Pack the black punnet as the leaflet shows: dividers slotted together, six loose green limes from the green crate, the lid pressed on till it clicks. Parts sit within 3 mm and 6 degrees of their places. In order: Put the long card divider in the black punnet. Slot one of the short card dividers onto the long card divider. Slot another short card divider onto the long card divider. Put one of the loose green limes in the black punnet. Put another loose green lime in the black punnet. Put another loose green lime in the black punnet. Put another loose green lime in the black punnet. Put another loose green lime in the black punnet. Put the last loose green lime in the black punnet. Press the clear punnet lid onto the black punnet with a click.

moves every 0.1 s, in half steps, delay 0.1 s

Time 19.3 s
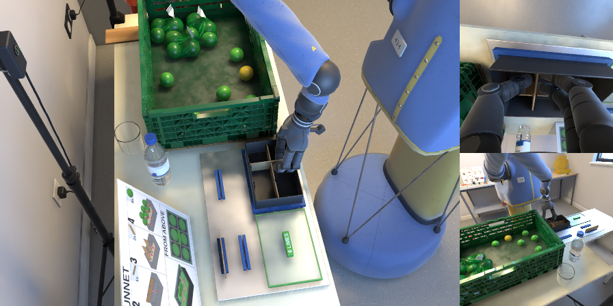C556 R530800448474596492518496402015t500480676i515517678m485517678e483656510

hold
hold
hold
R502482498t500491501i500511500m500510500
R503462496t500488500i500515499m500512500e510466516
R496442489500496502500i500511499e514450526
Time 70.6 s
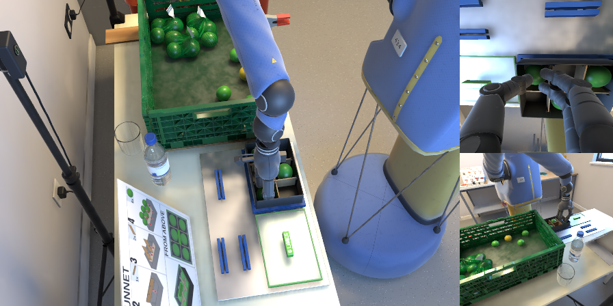C556 R517793422500600495493505600011t500482677i515516678m485516678e485649513

R502492500t500490500i500511500m500510500
R502484500t500489500i500512500e503490507
R502472500t500492500i500508500e507480509
R504470499i500502500
R502478498t500500501i500499500
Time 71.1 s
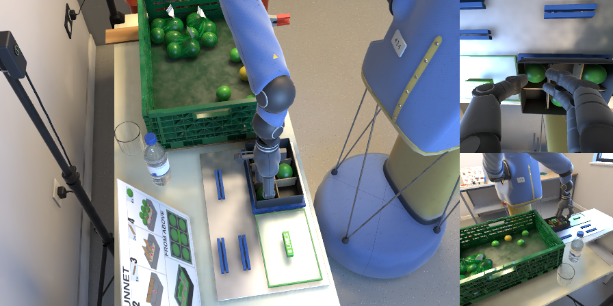C556 R517789422500600495493505600031t500472676i515527678m485525678e486646514

R502492498500500500500t500501501
hold
hold
R501484506t500496500i500503500m500504500
R500466514500504502500t500488500i500512500m500512500
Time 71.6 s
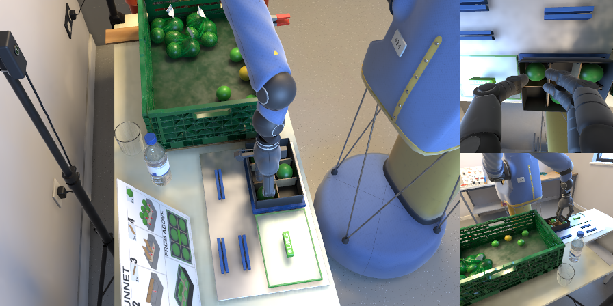C556 R517787422501600495493505600030t500473677i515526678m485525678e487645514

R493444531497510506500t500481500i500518500m500519500
R488428551495514509500e514450577
R484418562492518511500e520444594
R483412568490522513500i500504500e524444605
R483416572490526515500e526450609
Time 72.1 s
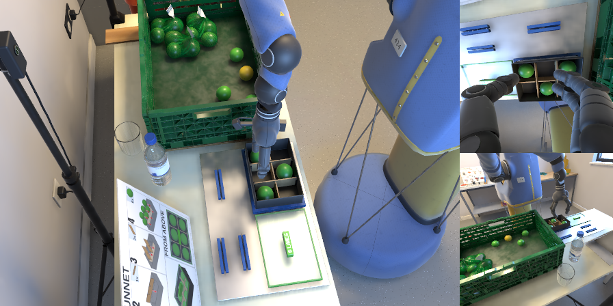C556 R513768436491599489506512599067t500454677i515543678m485544678e492631536

R480420576488528514500e531456612
R479430584488528512500e532466618
R476442591491528509500e531478624
R474458599493530505500e527496624
R472474601495530503500e526508619
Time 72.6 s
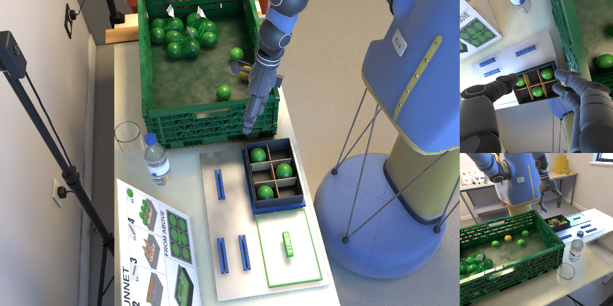C556 R507752457479596482527523593068t500454677i515544678m485545678e499623562

R470490605498530500500e523520615
R470506603501530496500e516530604
R468522602505532493500e510536589
R469536596507532491500e505542574
R471552593510530489500e497546556
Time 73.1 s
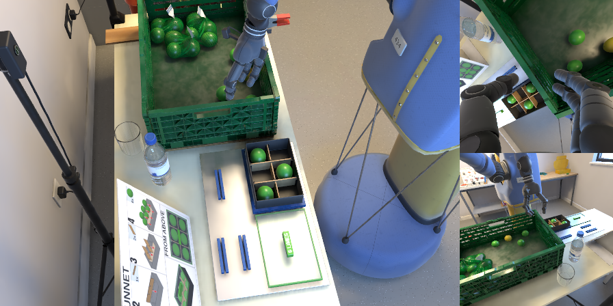C556 R498754485477597488553523582068t500454677i515544678m485545678e504628591

R475562585512528488500e490546541
R476570579514526488500e484548524
R477576571516526488500e478550513
R480578564514524490500e477548506
R483572554511518492500
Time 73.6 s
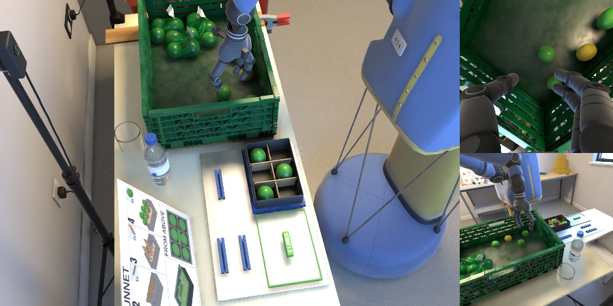C556 R491774508488599504575506566068t500454677i515544678m485545678e501643602

R490552539509512497500
R496534524504508499500
R500516510502504500500
hold
hold
